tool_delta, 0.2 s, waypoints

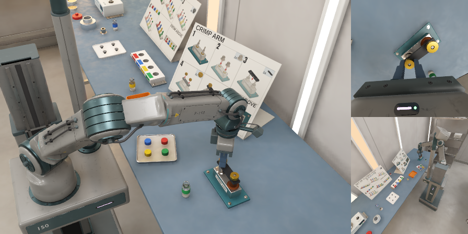R 152 839 768, -1 100 0, -18 0 -98, 24. Base. Camera 929, 0 65 76, 100 0 0

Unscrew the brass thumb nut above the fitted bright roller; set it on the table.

R500499495501500475476 B500500500
